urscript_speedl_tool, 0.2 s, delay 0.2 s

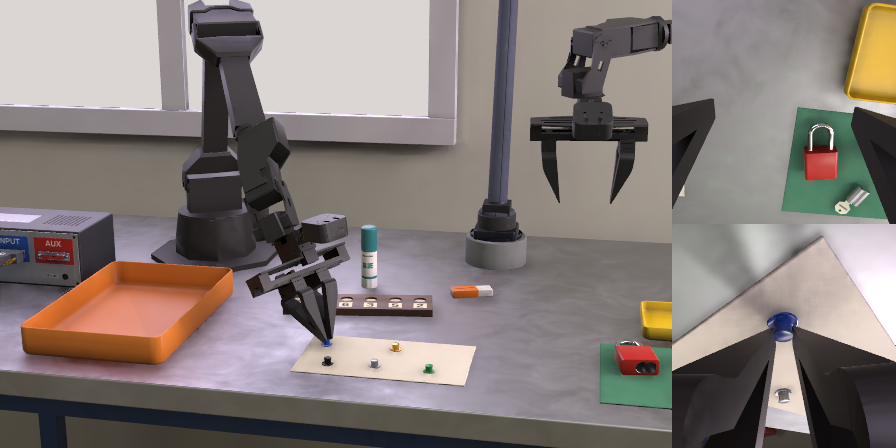R -19 516 1344, 39 86 -34, 74 -8 67, 8. L 331 347 1406, 2 100 4, 99 -1 -17, 66. Camera 537, 0 26 96, 100 1 0

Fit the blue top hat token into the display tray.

speedl(in_tool([-0.030, 0.042, -0.096, -0.13, -0.06, -0.32]), a=5) # right
rq_move(234) # right
speedl(in_tool([0.000, 0.000, 0.000, 0.00, 0.00, 0.00]), a=5) # left
rq_move(0) # left
